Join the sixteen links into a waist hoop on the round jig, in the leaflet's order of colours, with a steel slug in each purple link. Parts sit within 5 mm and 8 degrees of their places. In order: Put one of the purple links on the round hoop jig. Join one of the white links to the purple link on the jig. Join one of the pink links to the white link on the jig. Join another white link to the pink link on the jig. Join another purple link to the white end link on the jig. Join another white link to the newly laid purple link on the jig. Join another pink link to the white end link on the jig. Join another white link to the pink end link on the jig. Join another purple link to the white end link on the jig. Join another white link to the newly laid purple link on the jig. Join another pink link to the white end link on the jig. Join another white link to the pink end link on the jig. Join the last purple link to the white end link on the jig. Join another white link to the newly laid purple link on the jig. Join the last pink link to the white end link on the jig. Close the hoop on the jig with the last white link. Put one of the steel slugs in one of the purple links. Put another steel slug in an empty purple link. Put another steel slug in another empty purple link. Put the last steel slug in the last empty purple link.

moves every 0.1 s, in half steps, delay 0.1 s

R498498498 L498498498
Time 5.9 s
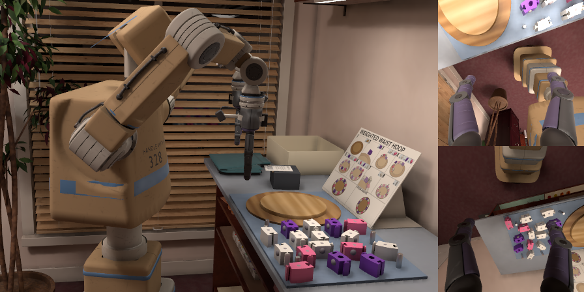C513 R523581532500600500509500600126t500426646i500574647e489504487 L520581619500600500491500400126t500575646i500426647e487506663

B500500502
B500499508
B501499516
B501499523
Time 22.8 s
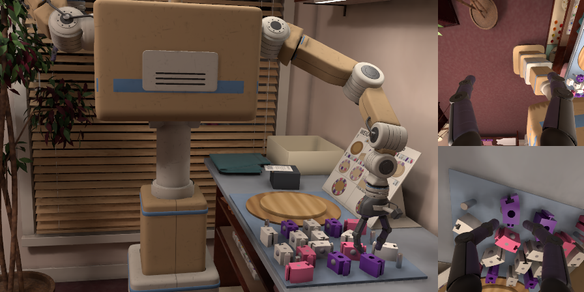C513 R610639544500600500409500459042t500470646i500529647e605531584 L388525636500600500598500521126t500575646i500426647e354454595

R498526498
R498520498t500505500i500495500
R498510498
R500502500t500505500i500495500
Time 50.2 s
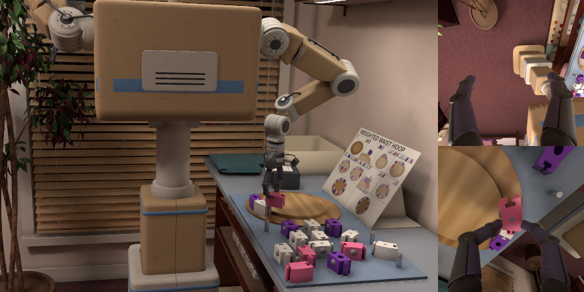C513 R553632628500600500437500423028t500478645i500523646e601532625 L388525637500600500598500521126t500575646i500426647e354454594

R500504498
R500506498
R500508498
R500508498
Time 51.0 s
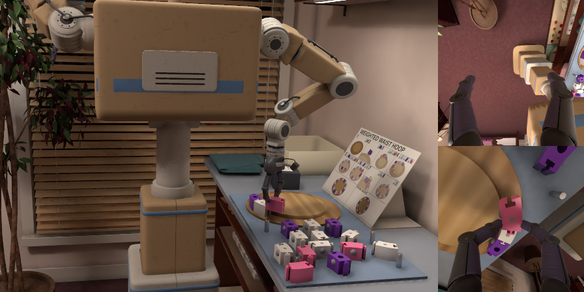C513 R553636628500600498437498423028t500478645i500523646e600534625 L388525637500600500598500521126t500575646i500426647e354454594

R500508498
R498508498
R500508498
R500506498
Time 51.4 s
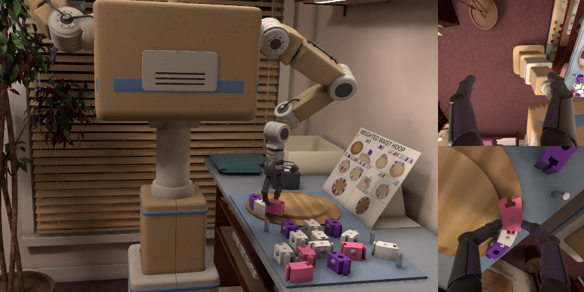C513 R552638628500600498437499423028t500478645i500523646e599535625 L388525637500600500598500521126t500575646i500426647e354454594

R500506498
R500508498
R500508498
R500508498
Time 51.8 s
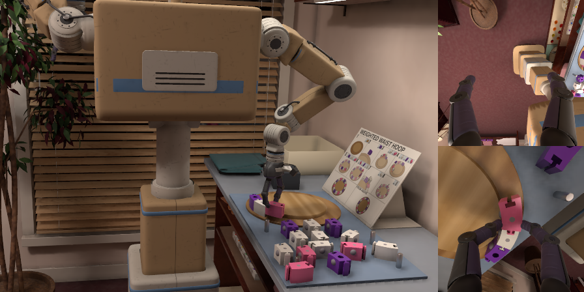C513 R553640628500600498437498423028t500478645i500523646e599537625 L388525637500600500598500521126t500575646i500426647e354454594

R500508498
R500508498
hold
hold
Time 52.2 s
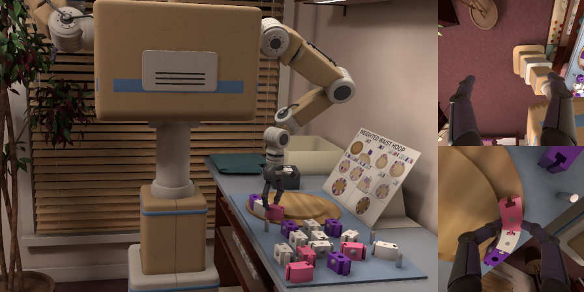C513 R553643628500600498437498423028t500478645i500523646e598538624 L388525637500600500598500521126t500575646i500426647e354454594

hold
Rt500519493i500471488
Rt500502500i500497500
Rt500498500i500502500
Rt500496500i500503500
Ri500503499
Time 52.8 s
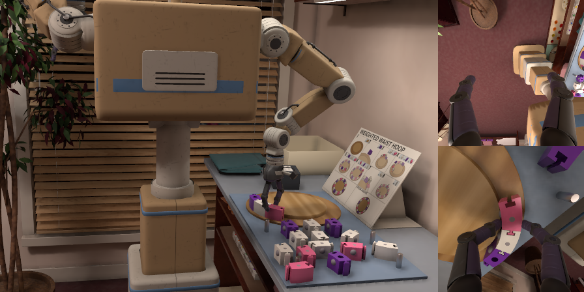C513 R553643628500600498437499423033t500476645i500525647e598538624 L388525637500600500598500521126t500575646i500426647e354454594

Ri500502500
Ri500502500
Rt500499500
R498492498t500498500
R498478498t500498501i500501500
R503460495t500498501
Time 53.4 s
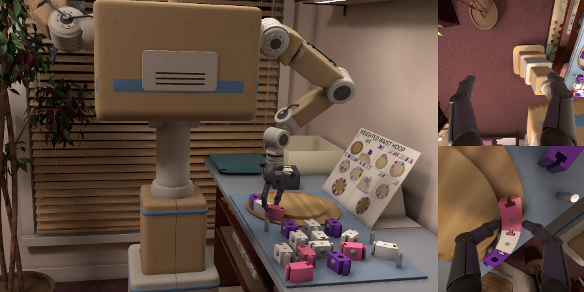C513 R552642628500600498437498423039t500472645i500528646e598538624 L388525637500600500598500521126t500575646i500426647e354454594

R514444486
R532444469500498500500
R559462446500494500500
R578482429500494500500
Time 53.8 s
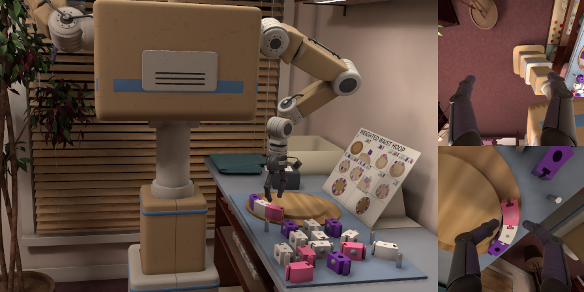C513 R556632625500600499437499422042t500471646i500528646e603530623 L388525637500600500598500521126t500575646i500426647e354454594

R585494422500494500500
R591496419502492500500
R593496419502492502500
R595496419502492500500
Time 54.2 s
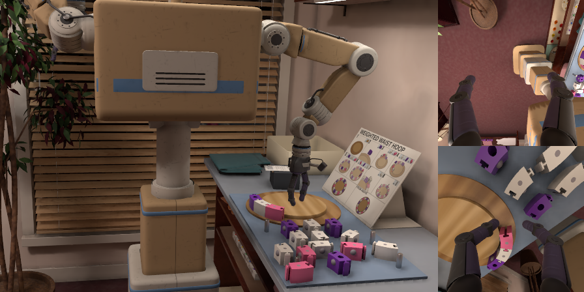C513 R573630609500600498441499419042t500471646i500528646e610515615 L388525636500600500598500521126t500575646i500426647e354454594

R591498419502492500500
R592498417502492500500
R589498420502494500500
R589498418502494500500
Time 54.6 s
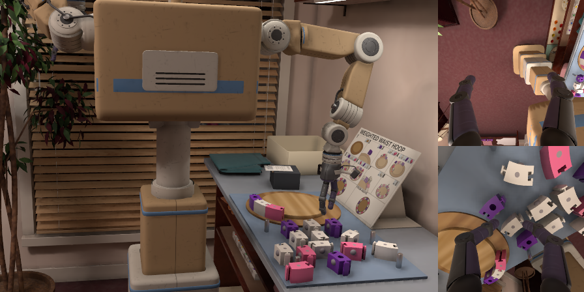C513 R594630592500600499446499416042t500471646i500529646e611509611 L388525637500600500598500521126t500575646i500426647e354454595

R589498418502494500500
R589498418502492500500
R587502420502492498500
R571512434502494498500
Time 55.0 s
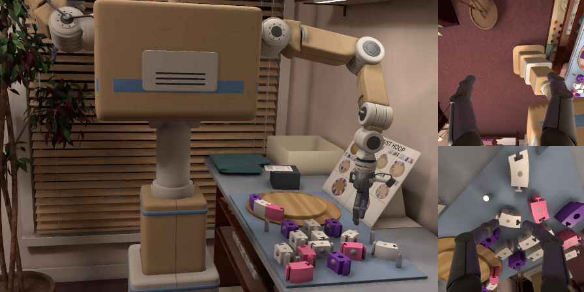C513 R614630575499600500451499413042t500471646i500529646e611515606 L388525637500600500598500521126t500575646i500426647e354454595

R546526457
R522528474
R510518488
R502506498
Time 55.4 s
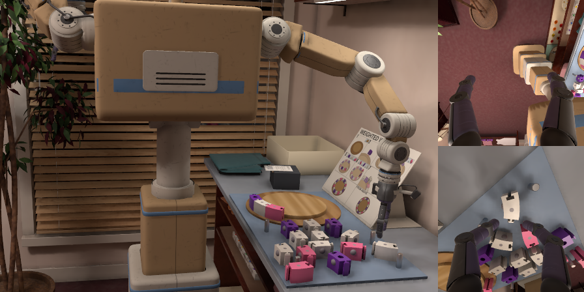C513 R625635564499600500453500412042t500471646i500529646e609525598 L388525636500600500598500521126t500575646i500426647e354454595

R498500500500500498500
hold
hold
hold
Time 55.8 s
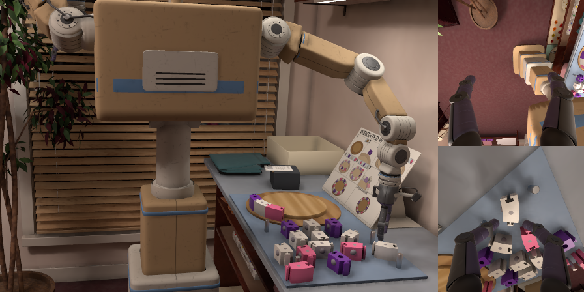C513 R625636564500600500453500412042t500471646i500529646e609526597 L388525637500600500598500521126t500575646i500426647e354454595

hold
hold
R498498500
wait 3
R500504498
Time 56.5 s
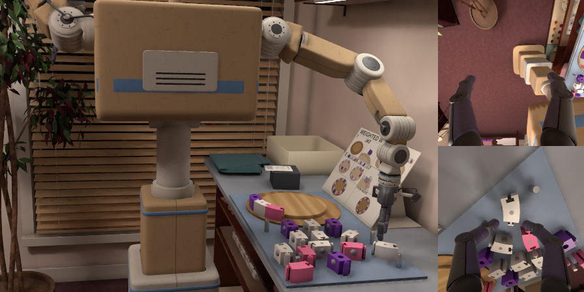C513 R625636565500600500453500412042t500471646i500529646e609526597 L388525637500600500598500521126t500575646i500426647e354454595

R498512498
R498518498500498500500
R498524498
R498526498
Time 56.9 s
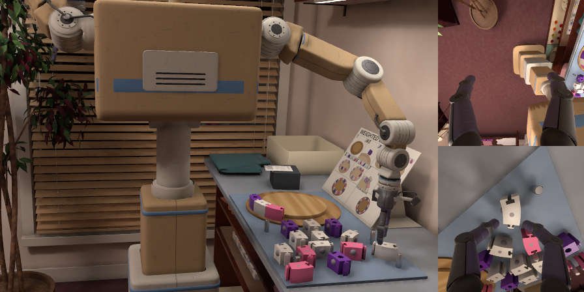C513 R625640565500600500454500411042t500471646i500529646e608528596 L388525637500600500598500521126t500575646i500426647e354454595

R497524496t500505500i500495500
R500514498i500490500
R498506498t500505500i500496500
Rt500505500i500501500
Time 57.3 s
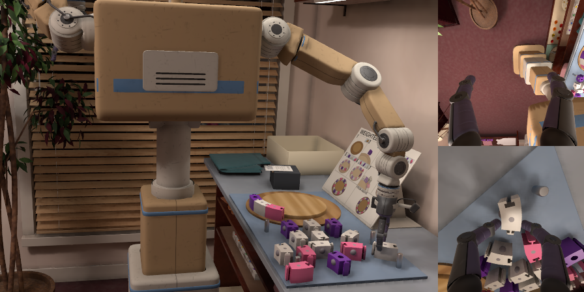C513 R625644564500600500454500411033t500474646i500524647e606532594 L388525637500600500598500521126t500575646i500426647e354454595

Rt500513496i500483494
Rt500525490i500464483
Rt500533482i500451470
R500494498t500532483i500453472
R500480498e504492512
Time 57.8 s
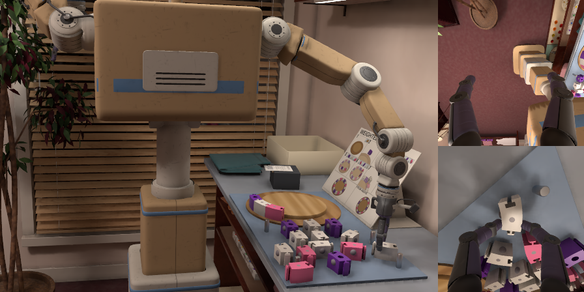C513 R625645565500600500454500411029t500478646i500523646e606532594 L388525637500600500598500521126t500575646i500426647e354454595

R498462498t500531485
R498440500
R494426503
R475438522500498500500
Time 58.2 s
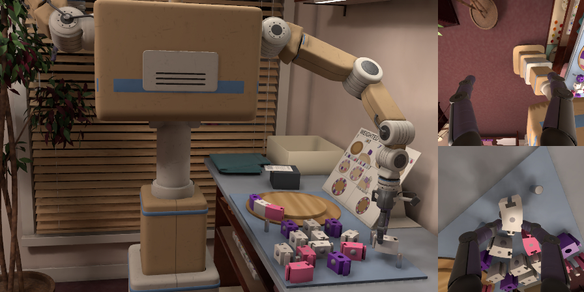C513 R625637564500600500454500411028t500478645i500523646e608527598 L388525637500600500598500521126t500575646i500426647e354454595

R452460544500496500500t500530485i500454473
R429482564500494502500
R413492580500492502500
R408496583500492502500
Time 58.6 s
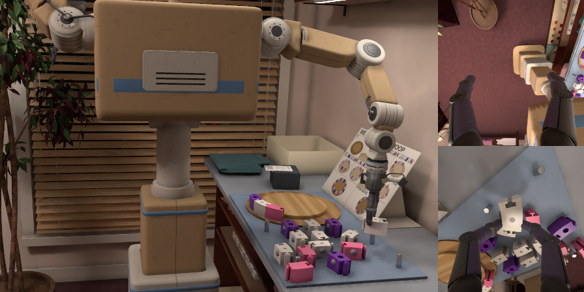C513 R616628574501600500456500410028t500478645i500523646e611514607 L388525637500600500598500521126t500575646i500426647e354454595

R406498585500492502500
R408498583500492502500
R406498583500492502500
R406496585500492502500
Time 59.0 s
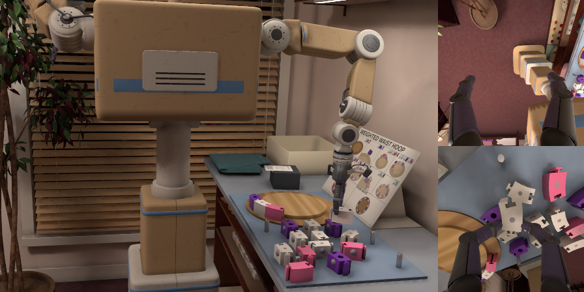C513 R596628592501600500462500408028t500478645i500523646e611508612 L388525637500600500598500521126t500575646i500426647e354454595

R406496587500492502500
R410498583500492500500
R411500578500492500500
R429506564500494500500
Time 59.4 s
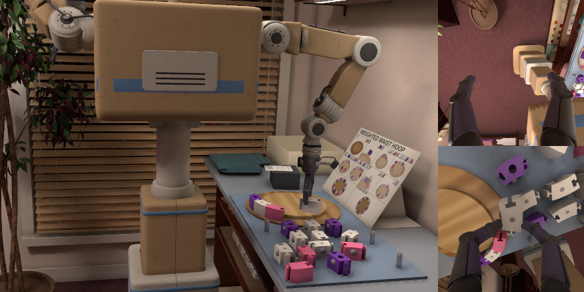C513 R576628611500600500468500405028t500478645i500523646e610511614 L388525637500600500598500521126t500575646i500426647e354454595

R454514542500496500500
R475512520
R491506505
hold
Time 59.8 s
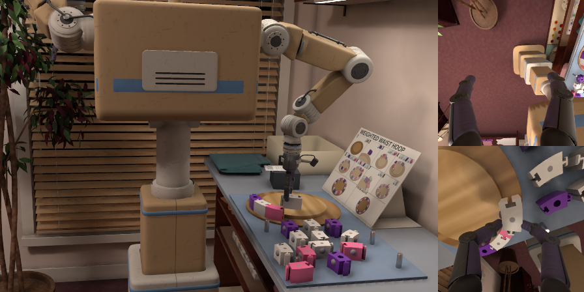C513 R565630622500600501471501404028t500478645i500523646e607521618 L388525637500600500598500521126t500575646i500426647e354454595

hold
hold
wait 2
R499498496
R499498494
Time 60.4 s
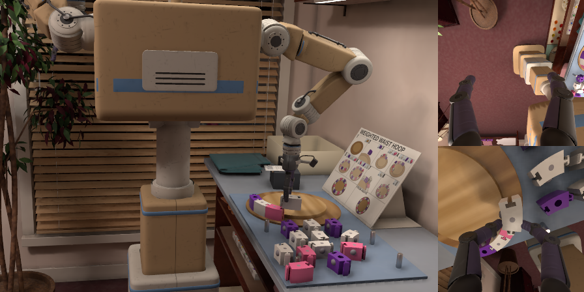C513 R564631622500600500471500404028t500478645i500523646e607522618 L388525637500600500598500521126t500575646i500426647e354454595

hold
hold
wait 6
R500498498
R500500498498498498500
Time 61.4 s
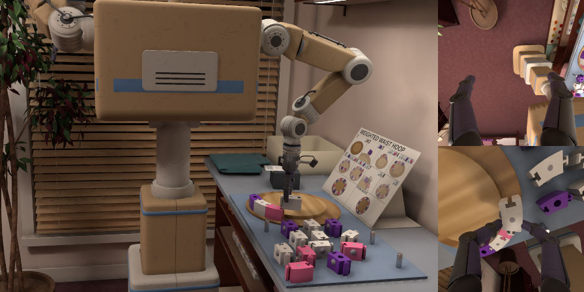C513 R564631621500600500471500404028t500478645i500523646e607522618 L388525637500600500598500521126t500575646i500426647e354454595

R500502500
R500504500
R500504500498500498500
R500506498
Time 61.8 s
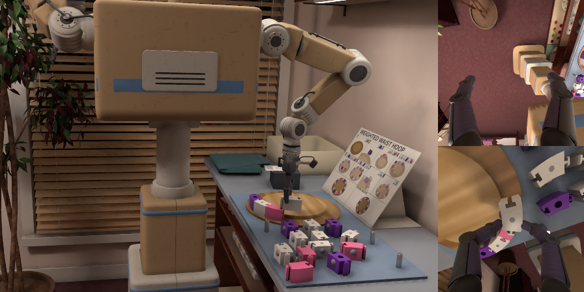C513 R565632622500600499472499404028t500478645i500523646e607523618 L388525637500600500598500521126t500575646i500426647e354454595

R500508498500500500500
R500508498
R500508498
R500508498
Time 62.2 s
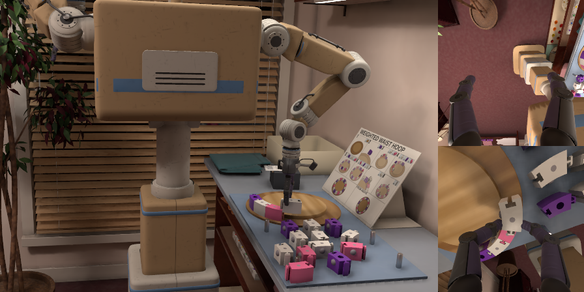C513 R565635622501600498472499404028t500478645i500523646e606525619 L388525637500600500598500521126t500575646i500426647e354454595

R500508498
R499506496
R499506496
R498508498
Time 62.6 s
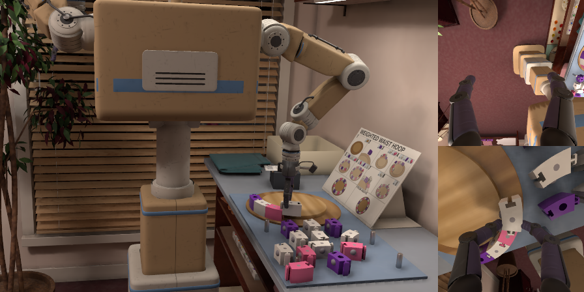C513 R565637622501600498472499404028t500478645i500523646e606526619 L388525637500600500598500521126t500575646i500426647e354454595

R498508498
R500508498
R500508498
R500508498
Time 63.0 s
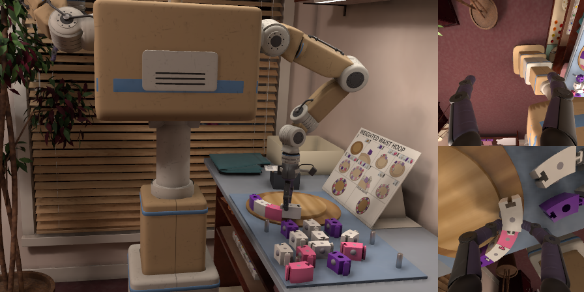C513 R565639622501600498472499404028t500478645i500523646e605528619 L388525637500600500598500521126t500575646i500426647e354454595

R500508498
R498508498
R498506498
R500506498
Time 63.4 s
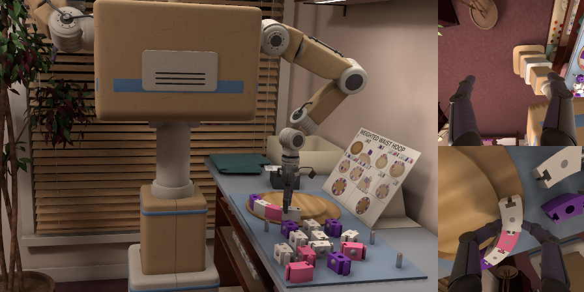C513 R565642622500600498472498404028t500478645i500523646e604530618 L388525637500600500598500521126t500575646i500426647e354454595

R500506498
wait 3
Rt500518493i500471488
Rt500502500i500497500
Rt500498500i500502500
R500498498t500497500i500504500
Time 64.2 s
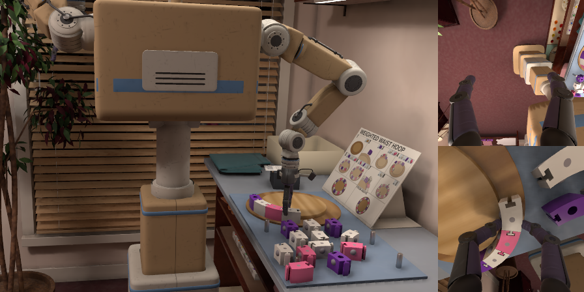C513 R565643622501600498472499404030t500477646i500524646e604531618 L388525637500600500598500521126t500575646i500426647e354454595

Rt500497500i500503500
Ri500502500
Rt500497500
Ri500501500
R500490498t500498500i500501500
R500476498
